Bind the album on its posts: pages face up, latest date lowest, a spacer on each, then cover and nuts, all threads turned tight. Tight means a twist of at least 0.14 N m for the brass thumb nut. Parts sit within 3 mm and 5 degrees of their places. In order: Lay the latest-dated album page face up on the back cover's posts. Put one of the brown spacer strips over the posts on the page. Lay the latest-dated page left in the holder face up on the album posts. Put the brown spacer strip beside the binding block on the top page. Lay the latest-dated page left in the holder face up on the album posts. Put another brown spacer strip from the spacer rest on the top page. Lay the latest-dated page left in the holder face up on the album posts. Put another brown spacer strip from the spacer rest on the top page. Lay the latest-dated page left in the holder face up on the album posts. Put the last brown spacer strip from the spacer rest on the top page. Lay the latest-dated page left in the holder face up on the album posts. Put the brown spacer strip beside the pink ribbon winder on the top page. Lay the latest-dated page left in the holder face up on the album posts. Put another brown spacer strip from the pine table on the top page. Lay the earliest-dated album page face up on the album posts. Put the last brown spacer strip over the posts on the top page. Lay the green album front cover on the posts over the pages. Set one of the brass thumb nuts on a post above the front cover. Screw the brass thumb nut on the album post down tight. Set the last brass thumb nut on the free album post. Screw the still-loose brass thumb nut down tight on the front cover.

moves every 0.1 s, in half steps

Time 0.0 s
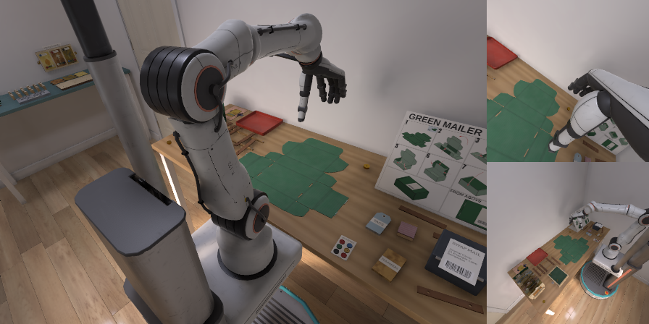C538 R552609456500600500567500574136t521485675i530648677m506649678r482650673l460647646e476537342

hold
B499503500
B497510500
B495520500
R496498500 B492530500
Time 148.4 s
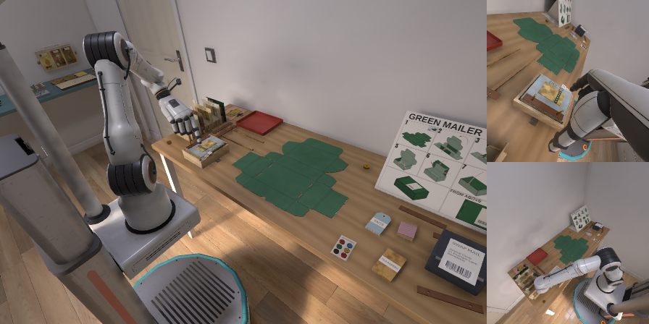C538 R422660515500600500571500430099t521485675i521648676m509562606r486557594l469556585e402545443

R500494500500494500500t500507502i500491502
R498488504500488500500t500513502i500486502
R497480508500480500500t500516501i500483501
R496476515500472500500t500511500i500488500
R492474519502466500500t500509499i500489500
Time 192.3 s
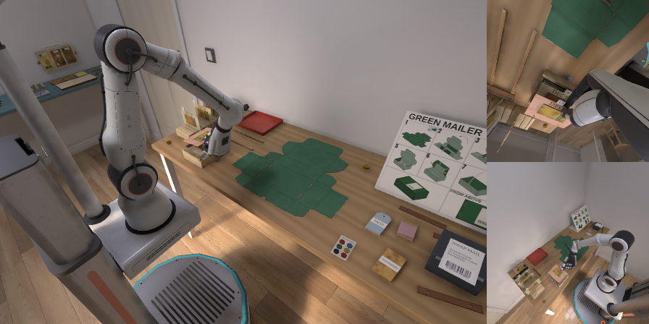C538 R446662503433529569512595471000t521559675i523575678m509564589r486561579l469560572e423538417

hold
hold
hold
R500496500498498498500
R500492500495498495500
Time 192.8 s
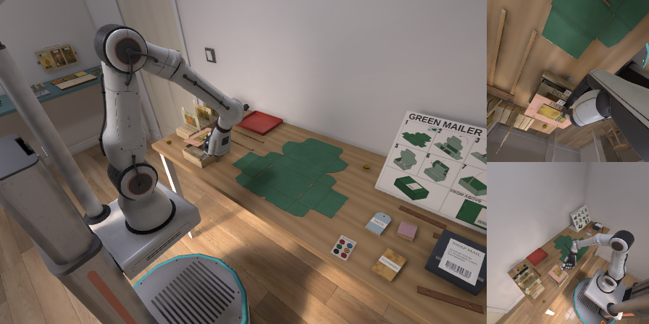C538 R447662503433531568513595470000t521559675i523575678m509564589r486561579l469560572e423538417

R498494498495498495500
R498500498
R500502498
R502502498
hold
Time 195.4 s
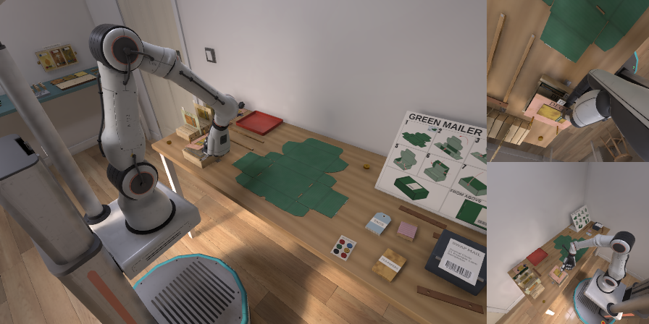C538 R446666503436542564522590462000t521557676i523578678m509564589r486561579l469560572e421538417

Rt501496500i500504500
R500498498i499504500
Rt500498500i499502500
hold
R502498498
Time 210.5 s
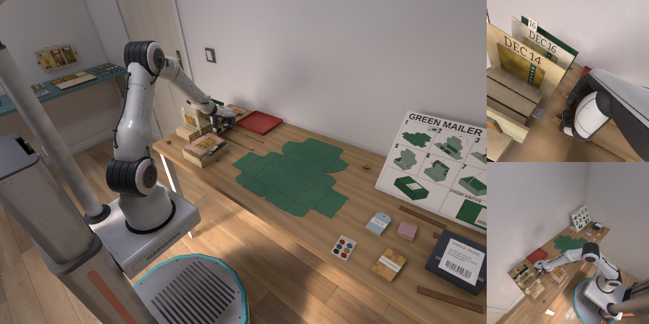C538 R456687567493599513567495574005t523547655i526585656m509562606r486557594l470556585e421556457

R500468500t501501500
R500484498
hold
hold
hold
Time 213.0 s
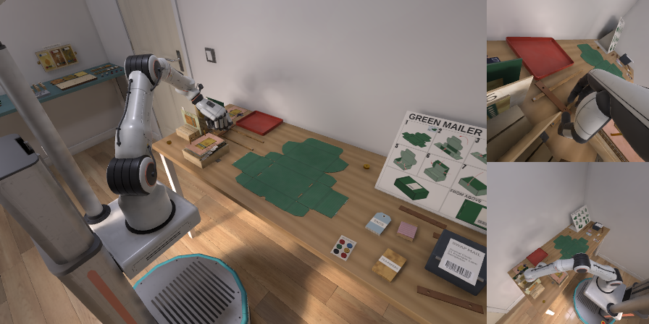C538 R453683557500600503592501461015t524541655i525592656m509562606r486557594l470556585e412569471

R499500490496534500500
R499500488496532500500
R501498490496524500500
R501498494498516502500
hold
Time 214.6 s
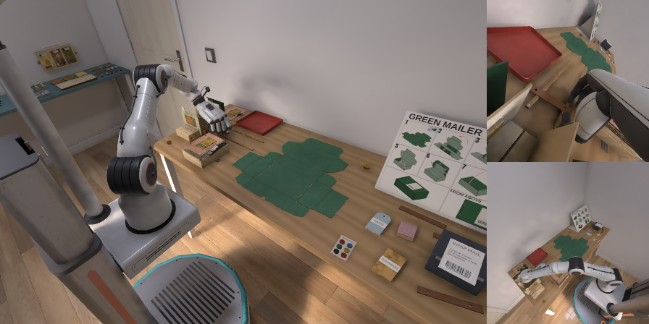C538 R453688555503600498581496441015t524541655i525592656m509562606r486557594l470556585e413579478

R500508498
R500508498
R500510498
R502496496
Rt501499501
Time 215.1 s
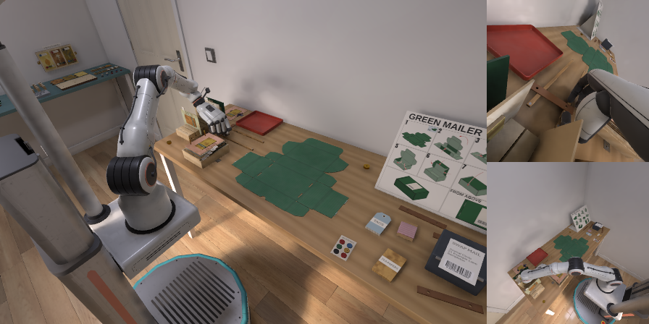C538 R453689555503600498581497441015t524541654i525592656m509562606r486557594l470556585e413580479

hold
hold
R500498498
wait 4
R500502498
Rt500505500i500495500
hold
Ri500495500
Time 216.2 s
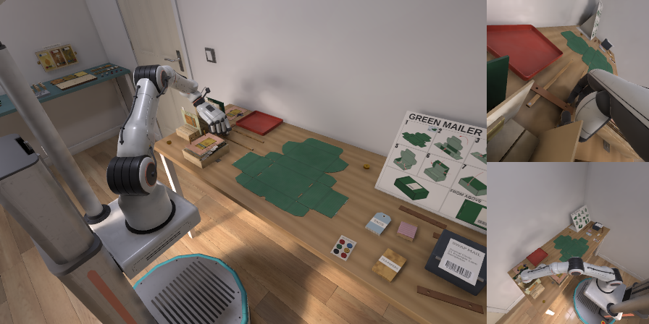C538 R453690555503600498581497441010t524544654i525589657m509561605r486557594l470556585e413580479

Ri501495500
Rt500502500i501495500
Ri501495500
Rt500503500i500495500
Rt500503500i500495500
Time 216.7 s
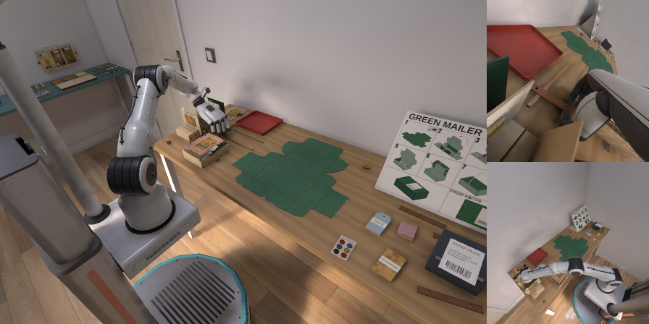C538 R453690555503600498581497441004t524547654i526583657m509561605r486557594l470556585e413580479

Rt500501500i500499499
R500502496t501505498i501495497m500500497r500501497l500500497
Rt502510495i502491494m500499495r500500496l500500496
Rt502511495i502489494r500500496l501500496
R500496496t501512495i502488494m500500495r500500496l501501496
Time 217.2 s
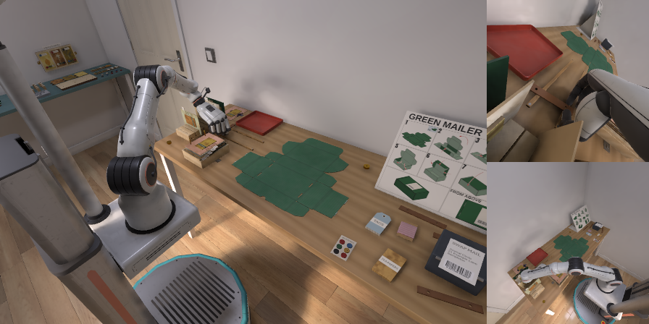C538 R453690555503600498581497441003t524547654i526582656m509561601r486557590l470556581e413580479

R500486496m500500495r500500496l501501496
R500468496r500500496
R500450498m500500496r500501496l500501497
R502454498m500500496r500501496l500501497
R502476498
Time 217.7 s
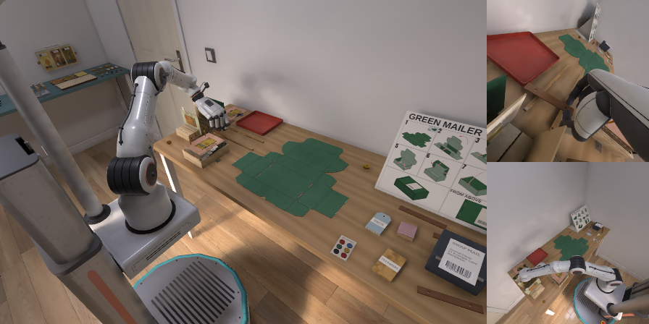C538 R453681555503600498581497441003t524547655i526582656m509561594r487558584l470558576e412576476

Rm500501496r499501496l500501497
R500500498
hold
R497490494m500502498r500502499l500501499
R495478491500502500500
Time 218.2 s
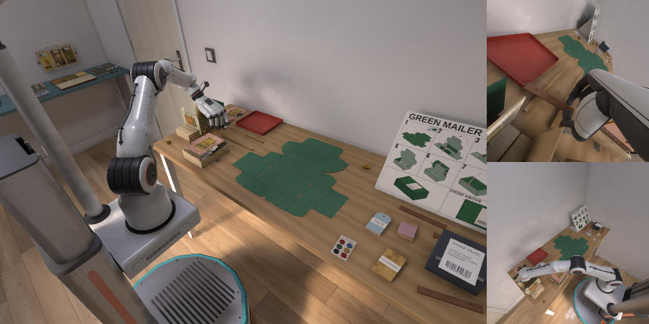C538 R453680555503600498581496441004t524547655i526582656m509562590r486559580l469559573e412576476

R492458485
R485436476502504500500r499502499
R477426462502506500500
R468422452502506500500
R461430442500506502500
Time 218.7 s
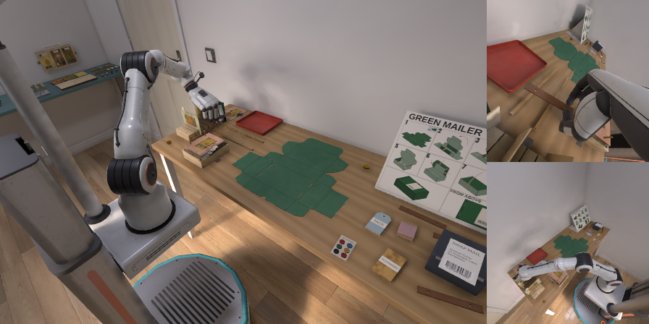C538 R448664548503600500578498438005t524547655i526582656m509564589r485561579l469560572e410563467

R454440433500508502500
R451456425500508500500
R444470420500506500500
R443486416498506500500
R443502416498508502500
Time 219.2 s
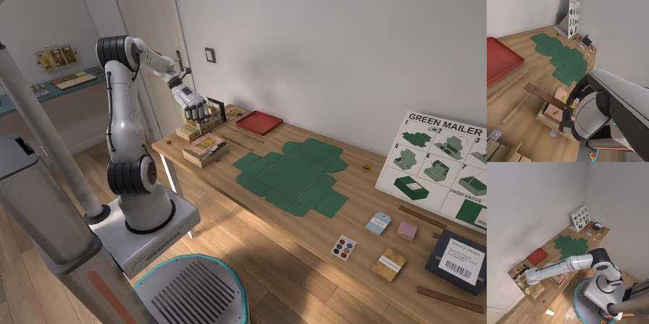C538 R434654529503600502574499433005t524547655i526582656m509564589r485561579l469560572e405549450

R448520422500508502500
R453534431500506500500
R463538446498506500500
R476530465
R487518479498502502500
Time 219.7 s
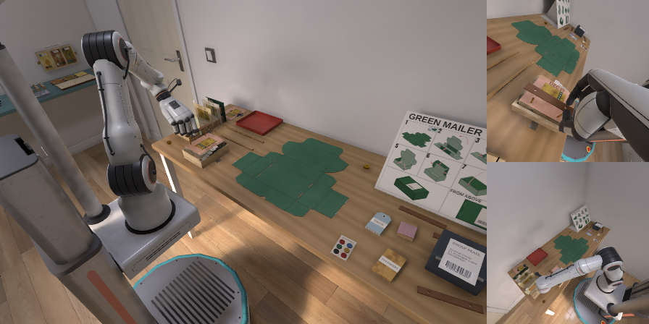C538 R423661513503600502571499429005t524547655i526582656m509564589r485561579l469560572e402544442

hold
hold
R502500498
R502500498
R500500500
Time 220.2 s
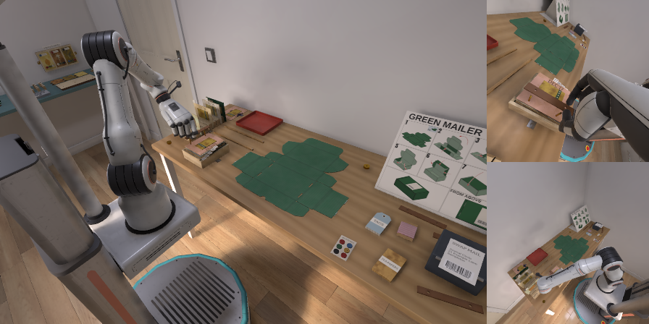C538 R423662512502600502570500429005t524547655i526582656m509564589r485561579l469560572e402544442

R497502504502500500500
R493502505
R493502505502500498500
R495504507
R495506507
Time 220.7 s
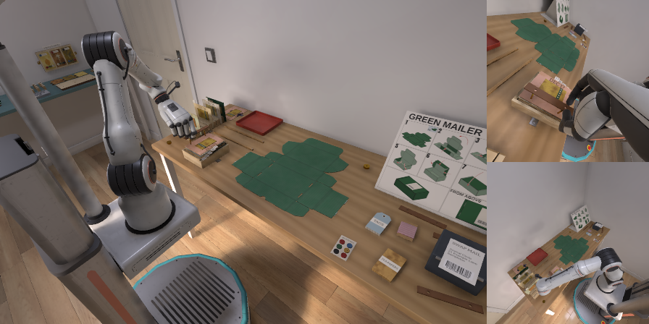C538 R421663514504600503570500429005t524547655i526582656m509564589r485561579l469560572e401545443

R495504505t502513494i502489495
R498504500
R502506498
R503506496
R503506496
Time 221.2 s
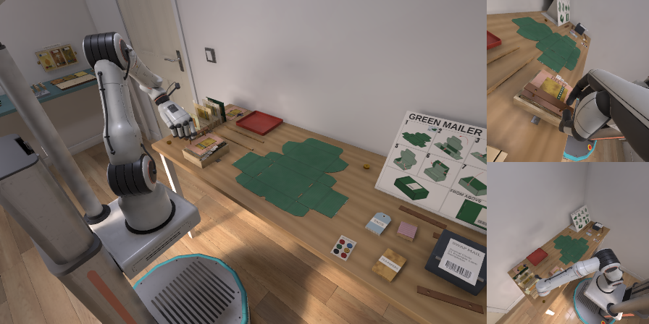C538 R421665515503600503570500429005t524547655i526582657m509564589r485561579l469560572e401546445

R503506494
R502506496
R502504498
R500506498
R500506498
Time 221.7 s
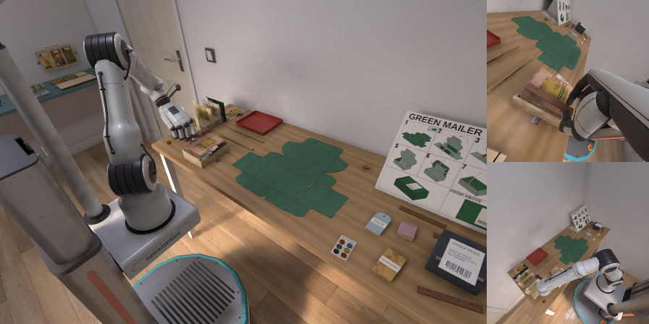C538 R421667514503600503570500429005t524547655i526582657m509564589r485561579l469560572e401546445

R500506498
hold
R500500498
hold
hold
R500502500498502496500
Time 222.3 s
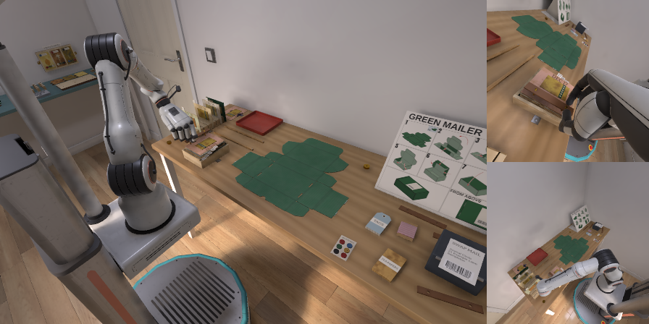C538 R421668514503600503570500429005t524547655i526582657m509564589r485561579l469560572e401547446

R500508500493502491500
R498516502486500486500
R496520502482500482500
R498518502484500484500
R498512500489500489500
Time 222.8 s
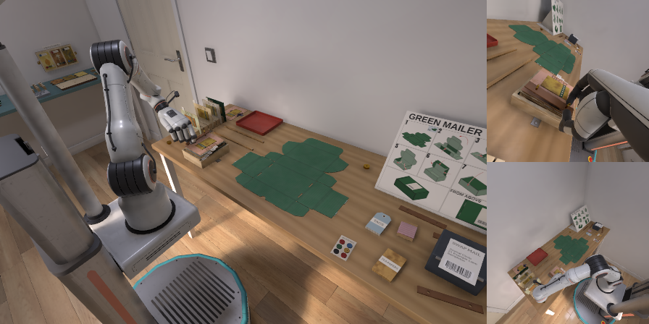C538 R421672514516598491569482430005t524548655i526583657m509564589r485561579l469560572e397554456

R500506498493500495500
Rt501509496i501491496
Rt500503499i500497499
Rt500499500i500501500
Rt500498500i500502500
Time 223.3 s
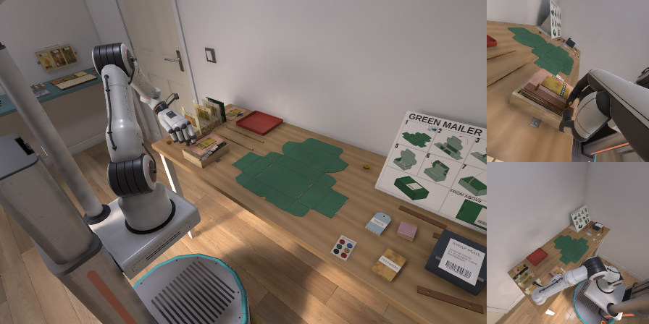C538 R421673514518598488568478430005t524547655i525583657m509564589r485561579l469560572e396556458

Rt500497500i500503500
Rt500495500i499507500m500499505r500498503l501498503
Rt500495500i499507499m500499508r500499505l500498505
Rt500497500m500499508r501496506l501497508
Rt501499500m500500509r500498508
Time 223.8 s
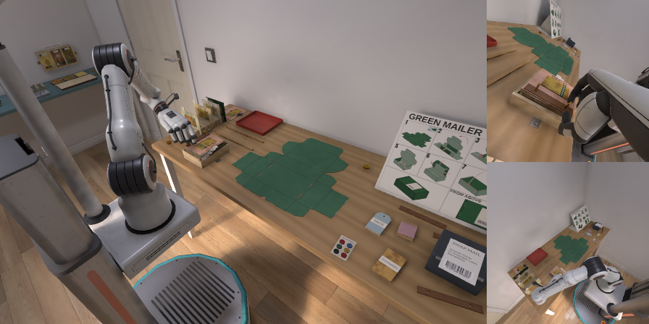C538 R421673514518598488568479430014t524542655i525591657m509563596r486559584l469557577e396556458

Rm500500508r500500505l500500504
R500496498m500499507r500501505l501500502
R500490498m500500503r500500503l501500502
R502480498m500500502r500500503l501500502
R502460498r500499502l500500502
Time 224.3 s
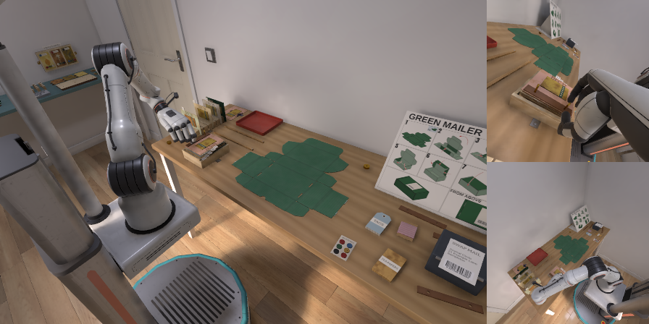C538 R421671514518598488568479430014t525541655i524592657m509562605r486558592l470556583e396555457

R502444498r500499502l500499502
R500446498
R500458498
R500478498
hold
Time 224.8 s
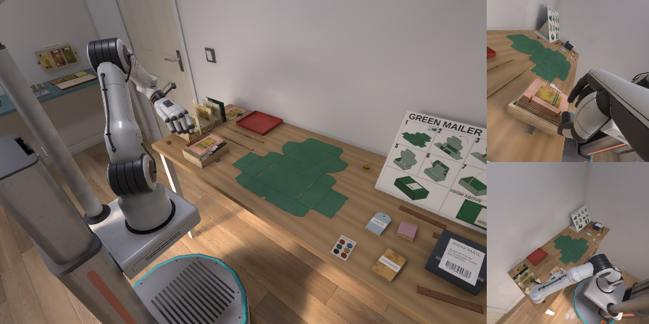C538 R421660514518598488568479430014t525542655i524592657m509562605r486557594l469555585e397551452

hold
hold
hold
Rt500499502i500502503
Rt500490512i498513514
Rt499473521i496534521
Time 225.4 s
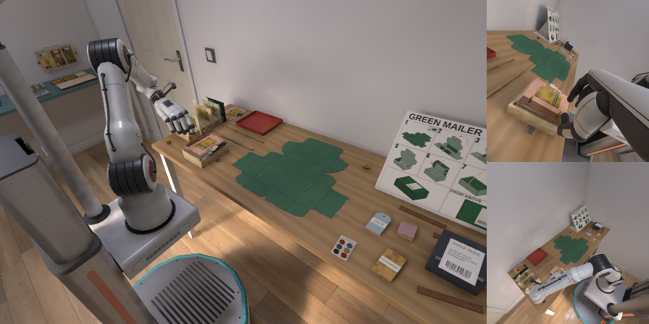C538 R421660514518598488568479430025t525535663i523601667m509562606r486557594l469555585e397551453

Rt500456519i497547515
Rt498459509i500539504
Rt497471500
Ri501507499
Rt499494498
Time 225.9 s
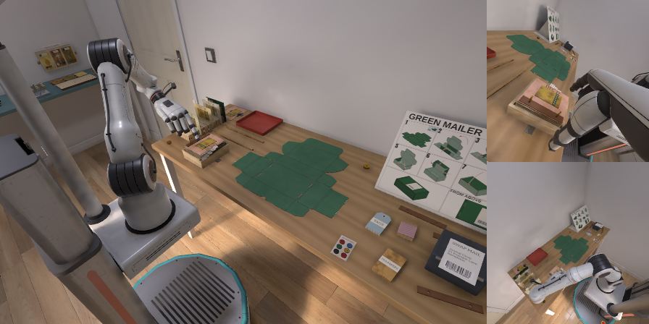C538 R421660514518598488568479430098t521486676i522648676m509562606r486557594l469555585e397551453

Ri500501500
hold
hold
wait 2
R502490504500494500500t500508502i500498501
R505480511500488502500t500514502i500493502
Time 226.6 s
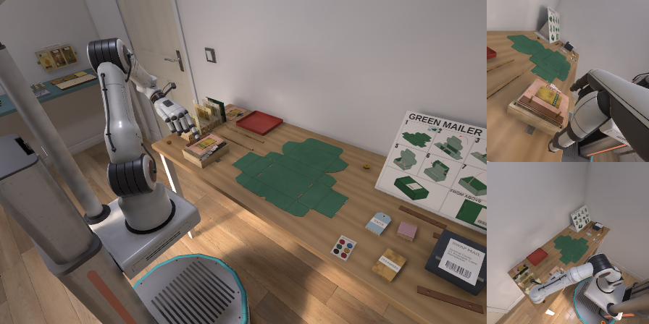C538 R421659515518598488570478431098t521486675i522648676m509562606r486557594l469555585e397551452

R509468523500480504500t500517501i500489501
R512460535498472504500t500512500i500488501
R514458547498466504500t500510500i500488500
R515462555500464504500t500512500i500488500
R517468558501464506500t500514500i500488500
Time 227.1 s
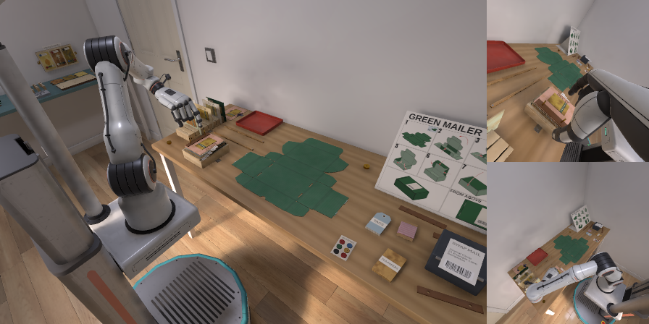C538 R424650526517598491586481452066t522508677i522629678m509562606r486557594l469555585e398549449

R519472560501464506500t500511500i500488500
R520476562500462504500t500510500i500488500
R520480562500464504500t500509500i500488500
R520482564501464506500t500509500i500488500
R520486566503464506500t500509500i500488500
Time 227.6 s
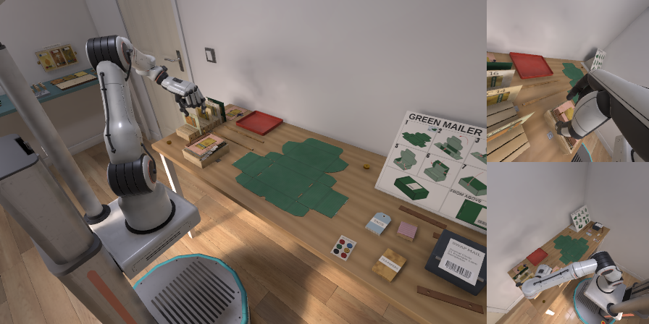C538 R429644544513599495598486484040t522525677i522609678m509562606r486557594l469555585e399549449

R518488566503462506500t500509500i500488500
R518490564503462506500t500510500i500488500
R520490566503464506500t500510500i500488500
R520494566503464506500t500511500i500488500
R520496566503464506500t500511500i501487500
